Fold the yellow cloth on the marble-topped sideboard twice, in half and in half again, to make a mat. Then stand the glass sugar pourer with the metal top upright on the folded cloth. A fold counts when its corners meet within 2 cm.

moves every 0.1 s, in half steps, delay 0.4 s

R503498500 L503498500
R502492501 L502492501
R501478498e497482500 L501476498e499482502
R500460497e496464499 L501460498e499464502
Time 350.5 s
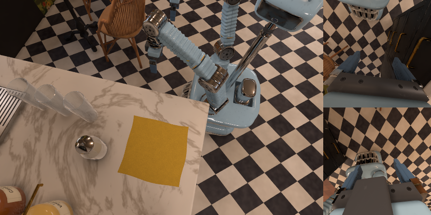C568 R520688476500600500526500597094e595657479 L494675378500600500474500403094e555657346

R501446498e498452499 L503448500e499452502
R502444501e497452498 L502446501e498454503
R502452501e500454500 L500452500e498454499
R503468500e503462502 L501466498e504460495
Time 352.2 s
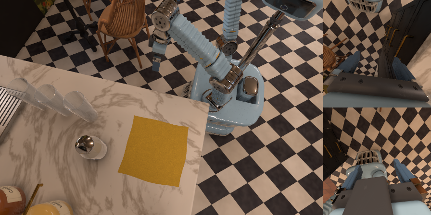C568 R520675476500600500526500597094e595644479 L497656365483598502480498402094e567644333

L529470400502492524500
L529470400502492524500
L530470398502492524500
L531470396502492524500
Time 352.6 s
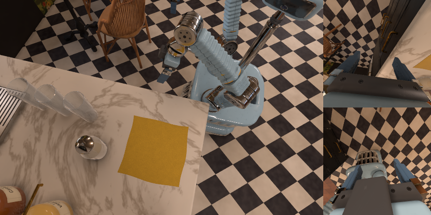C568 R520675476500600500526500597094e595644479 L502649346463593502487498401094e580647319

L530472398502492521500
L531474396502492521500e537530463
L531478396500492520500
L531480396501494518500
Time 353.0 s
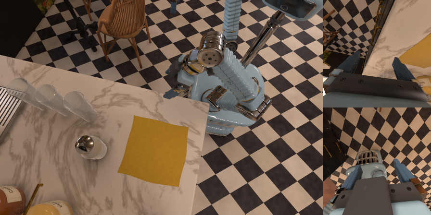C568 R520675476500600500526500597094e595644479 L507643327448586502493498400094e591652310

L532480395500494517500
L535482394501494516500
L535486394501494516500
L533490400501496513500e508522476
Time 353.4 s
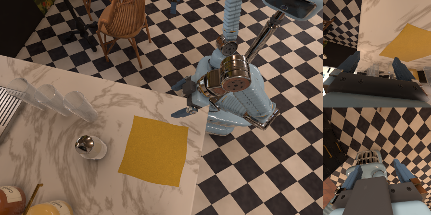C568 R520675476500600500526500597094e595644479 L511640309438579501497499400094e596657305

L523494435
L510496473
hold
L502496501500498500500
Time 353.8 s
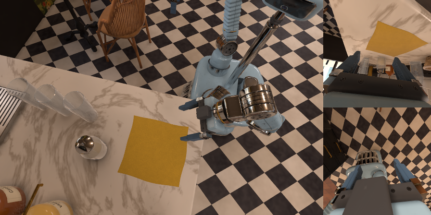C568 R520675476500600500526500597094e595644479 L518637286429571499501500400094e601662299

hold
hold
L468516494500500500494
L435534485500500500489
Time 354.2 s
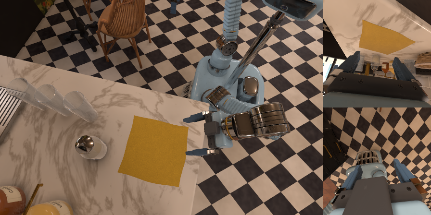C568 R520675476500600500526500597094e595644479 L520636280428569499502500400094e601663299

L416548479
L423544481499500502497
L430542484
L437538489
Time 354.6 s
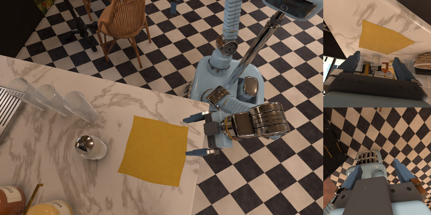C568 R520675476500600500526500597094e595644479 L516639279428569498502500400086e599663298

L446536493e480512483
L455534497
L464532499
L471530499
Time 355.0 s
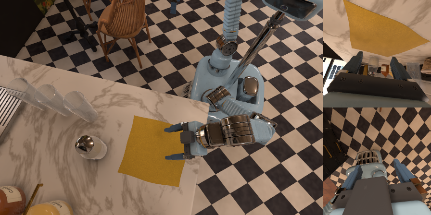C568 R520675476500600500526500597094e595644479 L501648275428569498502500400080e595665295

L484528501
L496524505
L514514515
L526504526
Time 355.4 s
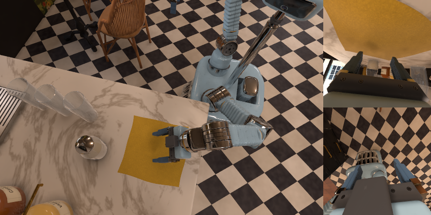C568 R520675476500600500526500597094e595644479 L493654274428569498502500400080e592667293

L535502538
L541502545
L545502550501502498500e539512501
L550502554e539514501
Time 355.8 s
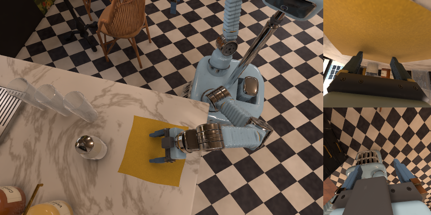C568 R520675476500600500526500597094e595644479 L492659275427569498502500400080e596669292

L550502556500504497500e538514503
L554502559e540512507
L552502558e538512505
L550502556
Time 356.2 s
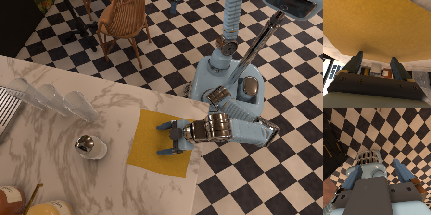C568 R520675476500600500526500597094e595644479 L499659284427568498502500400080e604671292

L547502554
L545502550
L540502544501504498500
L533502536
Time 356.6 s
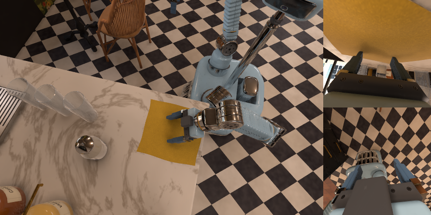C568 R520675476500600500526500597094e595644479 L509659294427568499501500400080e612673293

L522502524
hold
hold
hold
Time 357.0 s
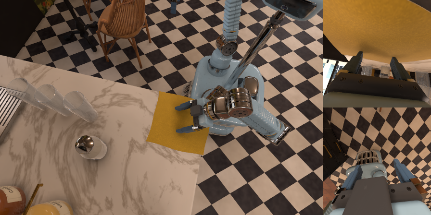C568 R520675476500600500526500597094e595644479 L517659303427568500500500400080e617675295

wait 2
L503490502500500497500
L504478505498500499497
L507474510493502500500
L513478517486504505497
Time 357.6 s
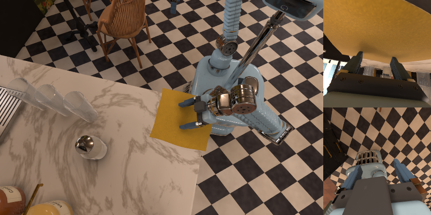C568 R520675476500600500526500597094e595644479 L519659305427568500499500400080e618675295

L519484529477508508500e510506500
L525484538469510512495e516512499
L530486544462512512500
L531488545461512513496
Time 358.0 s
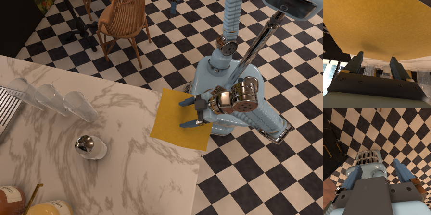C568 R520675476500600500526500597094e595644479 L519656306427569499499497400074e617673296

L530488544461512513500
L531490542461512513496
L529490541459514512500
L529490541460514511495
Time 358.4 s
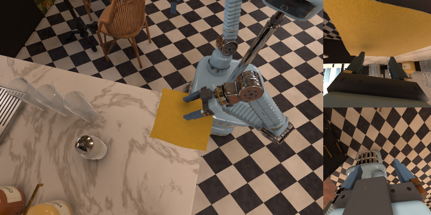C568 R520675476500600500526500597094e595644479 L524654313422562490493476403065e621675296

L529490541460514511500e508516493
L531490540461512513496e507518490
L529492536461512513500
L528496533461514513495
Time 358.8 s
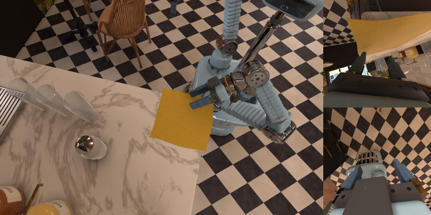C568 R520675476500600500526500597094e595644479 L530652321416551481489450414056e625678297

L526504529460514511500
L527514524462512512496
L524524522461512513500
L523532519461512513497
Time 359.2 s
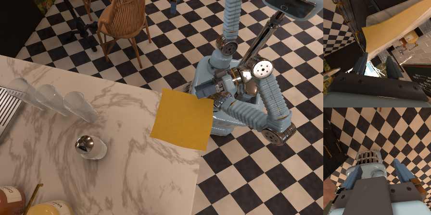C568 R520675476500600500526500597094e595644479 L535651328410537477488428431047e626682295

L523536516462512512500
L519534514466512510500
L511522508
L505508504492504501500
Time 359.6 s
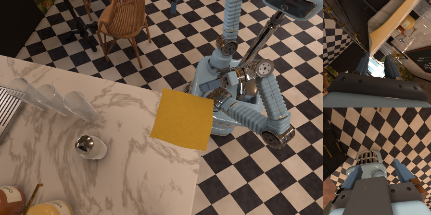C568 R520675476500600500526500597094e595644479 L540655333406523476490412454040e628690291

Le494500495
L502498501500500500500
hold
hold
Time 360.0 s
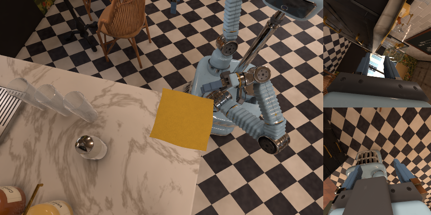C568 R520675476500600500526500597094e595644479 L543660335403513479493404471040e628697288

L496504485497500500500
L494512468493500502500
L492516457490500503500
L492514457490500503486
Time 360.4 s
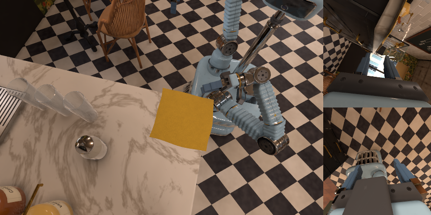C568 R520675476500600500526500597094e595644479 L543661335403513479493404472040e628697287

L494502471
L498490486497500500475
L501482496
L500484497501500498486
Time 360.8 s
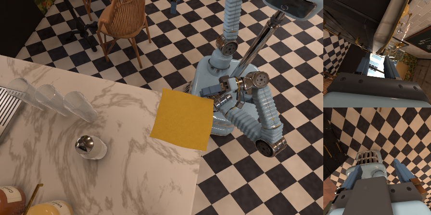C568 R520675476500600500526500597094e595644479 L542663330403511479494403475040e627703285

L500480497
L501482498500500500500
L501486498
hold
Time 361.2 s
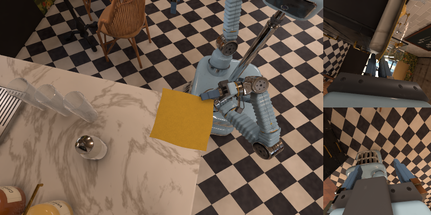C568 R520675476500600500526500597094e595644479 L541662326403510479494403478007e626705283

hold
hold
hold
hold
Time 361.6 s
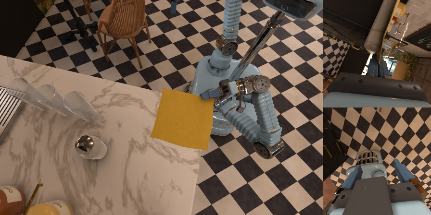C568 R520675476500600500526500597094e595644479 L540659326403511479494403478006e626704283

L503496502
L503494502
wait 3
L500494500512500497500
L500488500527500493500e498478506
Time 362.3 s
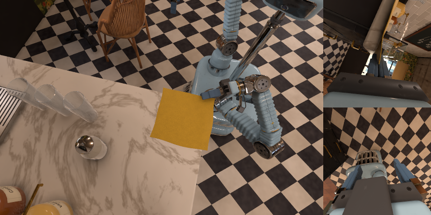C568 R520675476500600500526500597094e595644479 L541659326403511479494403478006e626703284

L500484497537500490500e497472508
L500482497537500490500e499474509
L499482494537500490500e499476509
L498480493536500491500e499478509
L499478492536498491500e497476508
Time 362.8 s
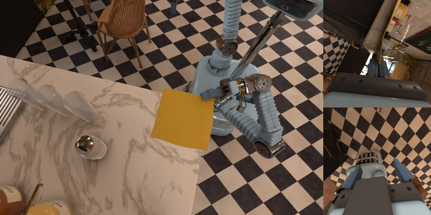C568 R520675476500600500526500597094e595644479 L540658326403514480492405470006e626702284

L497478490536498491500
L497478490536500491500
L497478490536500491500
L495474489536500491500
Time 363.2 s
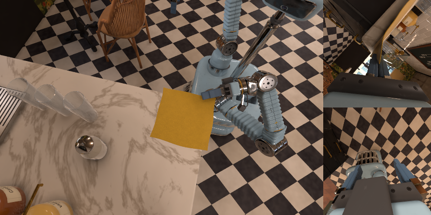C568 R520675476500600500526500597094e595644479 L540655324405527486485418445006e625696286

L495472486536500491500
L493470482539500491500
L493470480539500491500
L492468477536500491500
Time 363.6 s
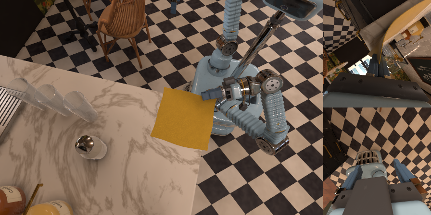C568 R520675476500600500526500597094e595644479 L539651322407535493481434427006e624692287

L490468476536500491500
L492472474536500491500e475482497
L489474475537500490500
L490476473536500491500
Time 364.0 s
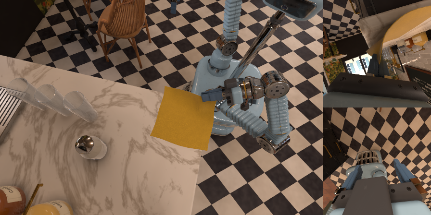C568 R520675476500600500526500597094e595644479 L537646319409542503477456413006e622687288

L488476472536500491500
L490478470537500493500
L489480467537500490500
L488484466537500490500
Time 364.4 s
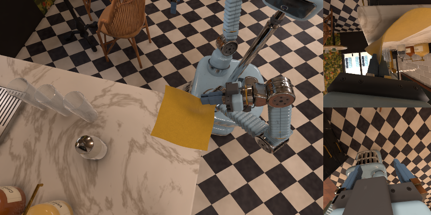C568 R520675476500600500526500597094e595644479 L535641314412546513475479405006e618684288

L487490463537500490500
L485498459539498491500
L486502455539498491500
L488506462533500492500
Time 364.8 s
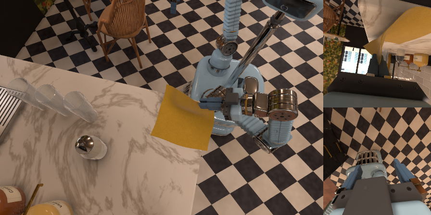C568 R520675476500600500526500597094e595644479 L533637308415547525474505404006e614682288

L492506470524500495500
L496504482515500496500
L499500487510500497500e490506493
L500500493507500498500
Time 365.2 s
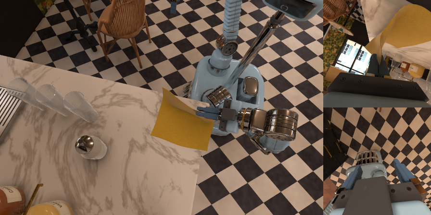C568 R520675476500600500526500597094e595644479 L530637299418545536476531408006e611683285

L499500494506500499500
L501500496506500499500
L501500496
L500500493506500499500
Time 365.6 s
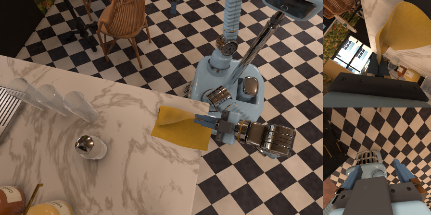C568 R520675476500600500526500597094e595644479 L529638296420543541476541412006e609684284

L499502492506500499500
L499510484508500499500
L499518477508500499500
L499528467507500498500
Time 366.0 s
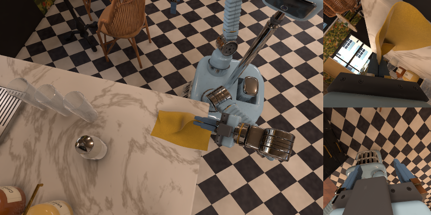C568 R520675476500600500526500597094e595644479 L528639294420542543477543413006e609685283

L499534464507500498500
L503538465
L505538469
L510538473
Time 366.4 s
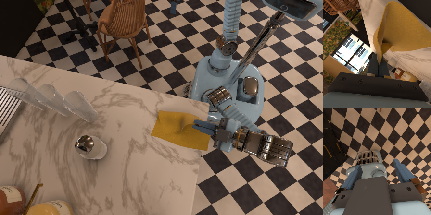C568 R520675476500600500526500597094e595644479 L528642291420541545477548416006e609688282

L510536475e508534489
L508522486
L505508494
hold
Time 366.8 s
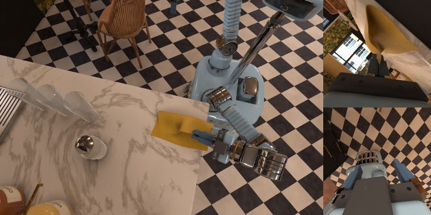C568 R520675476500600500526500597094e595644479 L528650284421540546477551417006e610695279

hold
hold
hold
hold
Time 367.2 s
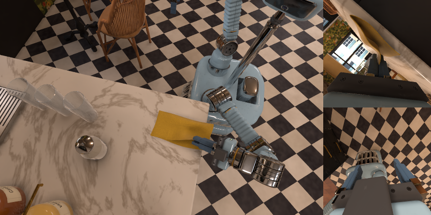C568 R520675476500600500526500597094e595644479 L529654281421540546478550417006e611698278

hold
L502500501
L501504498500500500514
hold
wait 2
